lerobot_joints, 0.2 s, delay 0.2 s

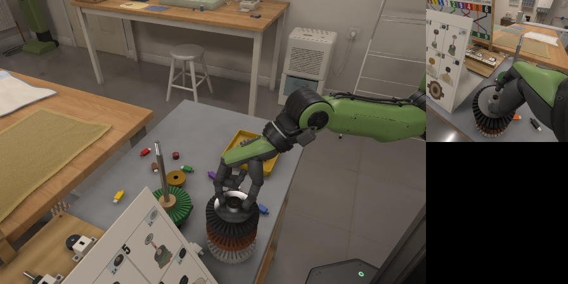R joints -6 -4 111 -60 33, 490 -108 140, 23 39 -89, 89 -45 3, 19, tips 16 24 124, 15 71 125, 6 44 74, -10 40 66. Torso joints 852. Camera 604 251 594, -15 -76 -63, -98 21 -1
{"j1.pos": -5.7, "j2.pos": -4.2, "j3.pos": 111.5, "j4.pos": -59.9, "j5.pos": 33.2, "grip.pos": 19, "thumb_x.pos": 15.7, "thumb_y.pos": 23.8, "thumb_z.pos": 124.3, "index_x.pos": 15.4, "index_y.pos": 71.2, "index_z.pos": 125.1, "middle_x.pos": 6.4, "middle_y.pos": 43.6, "middle_z.pos": 74.4, "ring_x.pos": -9.9, "ring_y.pos": 40.2, "ring_z.pos": 66.4, "t1.pos": 851.9}

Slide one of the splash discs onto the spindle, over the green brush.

{"j1.pos": -5.7, "j2.pos": -4.3, "j3.pos": 111.5, "j4.pos": -59.8, "j5.pos": 33.2, "grip.pos": 1, "thumb_x.pos": 15.4, "thumb_y.pos": 29.8, "thumb_z.pos": 123.5, "index_x.pos": 15.6, "index_y.pos": 65.4, "index_z.pos": 124.4, "middle_x.pos": 6.4, "middle_y.pos": 43.5, "middle_z.pos": 71.4, "ring_x.pos": -9.9, "ring_y.pos": 40.2, "ring_z.pos": 63.3, "t1.pos": 851.9}
